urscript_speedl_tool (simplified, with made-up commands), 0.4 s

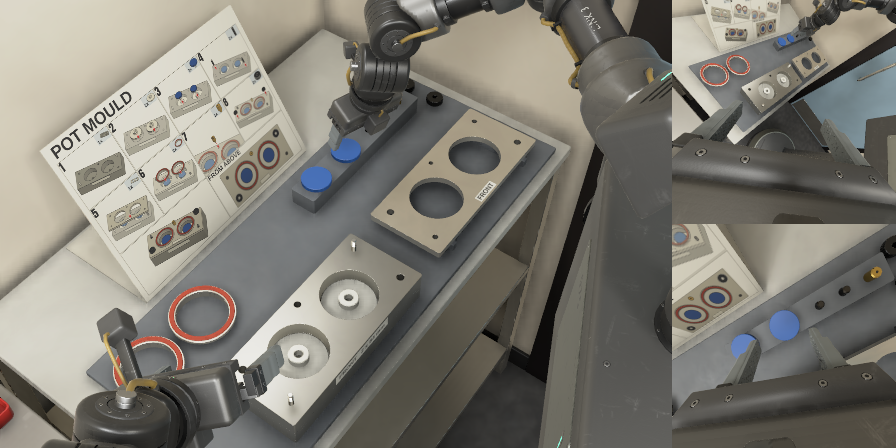R 14 1067 1064, -20 94 28, 82 0 58, 68. L -128 767 438, 23 66 72, 95 -32 0, 110. Base. Camera 2001, -1 78 63, 100 1 0

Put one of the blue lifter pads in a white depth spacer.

right: speedl(in_tool([0.000, 0.003, 0.095, 0.01, 0.01, 0.03]), a=5)
right: rq_move(98)
left: speedl(in_tool([0.000, 0.000, 0.000, 0.00, 0.00, 0.00]), a=5)
left: rq_move(0)
set_base([0.000, 0.000, 0.000])
